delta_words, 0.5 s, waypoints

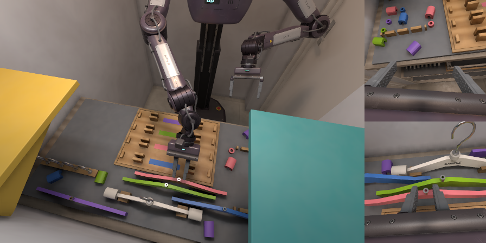R -13 612 162, -16 67 -72, -98 0 22, 28. L 289 586 525, -6 71 -70, -92 24 32, 110. Base. Camera 1595, 0 84 54, 100 1 0

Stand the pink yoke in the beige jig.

R left 1 down 20 near 10 tipaway 0 L right 0 tipaway 0 B500500500
